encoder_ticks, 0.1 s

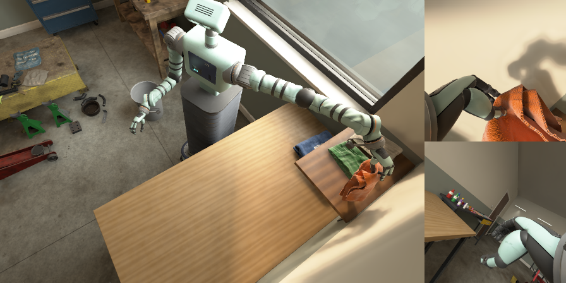R joints -1 8 -10 110 18 -37 21, 485 -162 173, 57 26 -78, 81 0 59, 42, tips 13 12 105, 18 67 105, 4 67 105. L joints -35 91 73 42 73 -69 27, 144 926 542, 14 37 -92, -32 -86 -39, 13, tips 13 -24 106, 18 -61 109, 4 -39 99. Torso joints 379. Base. Camera 788 598 1342, -39 -28 -88, -61 79 3
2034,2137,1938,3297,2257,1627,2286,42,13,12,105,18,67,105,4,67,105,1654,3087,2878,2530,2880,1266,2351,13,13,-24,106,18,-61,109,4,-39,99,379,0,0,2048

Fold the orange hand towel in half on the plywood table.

2034,2137,1938,3297,2257,1627,2286,43,13,12,105,17,67,105,4,67,105,1654,3087,2879,2530,2879,1266,2352,0,13,-29,105,18,-65,109,4,-36,97,379,0,0,2048
